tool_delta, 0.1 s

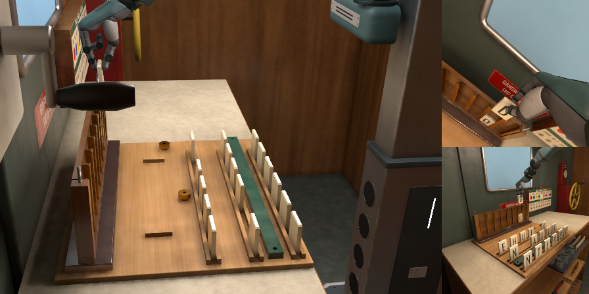R -247 341 1101, -2 100 -7, -99 -3 -14, 0, tips 15 36 124, 17 54 126, 7 45 63. Base. Camera 597, 1 43 90, 100 -3 0

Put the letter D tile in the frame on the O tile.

R499509507499500500500t501509497i502490496m500500500 B500500500
